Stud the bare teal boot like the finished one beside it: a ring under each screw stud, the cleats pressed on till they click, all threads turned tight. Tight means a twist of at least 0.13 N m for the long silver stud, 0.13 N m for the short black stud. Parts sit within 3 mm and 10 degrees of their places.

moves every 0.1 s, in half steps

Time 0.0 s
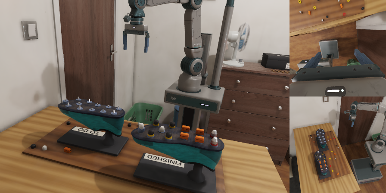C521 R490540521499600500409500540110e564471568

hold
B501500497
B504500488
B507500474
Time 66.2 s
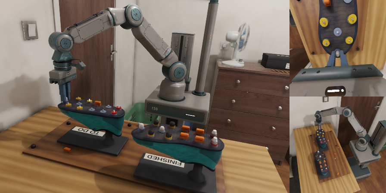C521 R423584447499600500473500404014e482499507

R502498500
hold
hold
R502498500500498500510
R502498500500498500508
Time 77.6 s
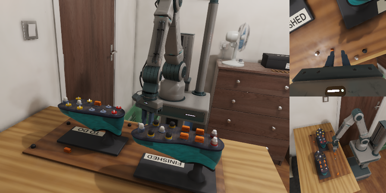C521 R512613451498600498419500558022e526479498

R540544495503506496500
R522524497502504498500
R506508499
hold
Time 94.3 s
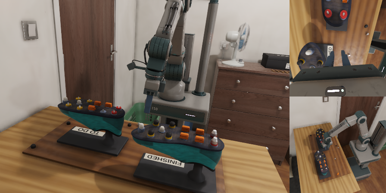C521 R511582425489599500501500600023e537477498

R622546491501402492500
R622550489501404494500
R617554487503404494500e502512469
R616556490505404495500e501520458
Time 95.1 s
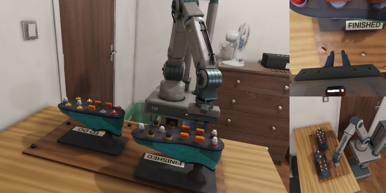C521 R562606422499600498401500512023e542485483

R584562495504412500500
R564556498502424500500
R544548498502442500500
R522528499502468500500
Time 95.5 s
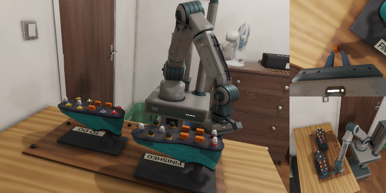C521 R577618421500600500410500457023e545494471

hold
hold
hold
hold
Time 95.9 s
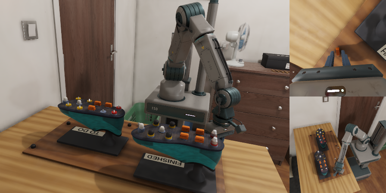C521 R578619421500600500412500453023e545495470

hold
hold
R498500500
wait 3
R500516502
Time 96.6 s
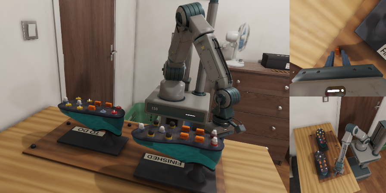C521 R578619421500600500412500453023e545495470

R500530502
R500524500
R500510500
hold
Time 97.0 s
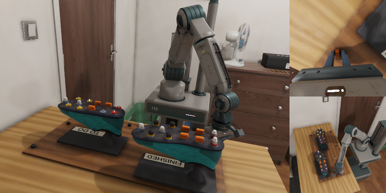C521 R578624421500600500412500453023e546497468

hold
R500500500500500500477
hold
hold
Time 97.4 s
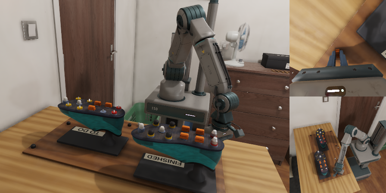C521 R578624421500600500412500453012e546497468

hold
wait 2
R492472501500496500500
R482444500500492500500
R464432503500488500500
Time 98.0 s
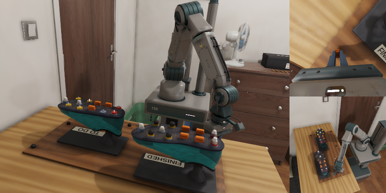C521 R575616421500600500414500449012e543494471

R446434503500484500500
R428434505500482498500
R414434505500480500500
R404436506502480500500e446472553
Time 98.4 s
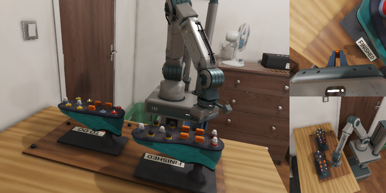C521 R559602422500600499422500438012e534486483

R398438505502478500500e448476553
R392438506502476500500e454478554
R388440506500474500500
R386444504500474500500
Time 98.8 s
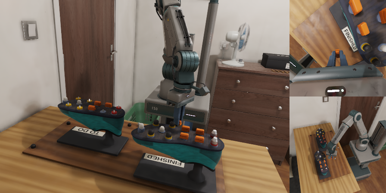C521 R535588423500600500434500425012e524481494

R384448505500474500500
R382452505502474500500
R380454505502476500500
R378462505500476500500
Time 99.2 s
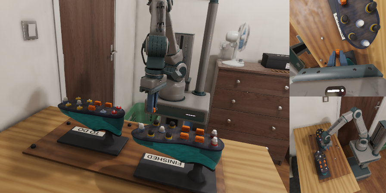C521 R512579423501600500447501415012e517480502

R378468507500476500500
R380474509500476502500
R382482509500478502500
R390492508500482500500
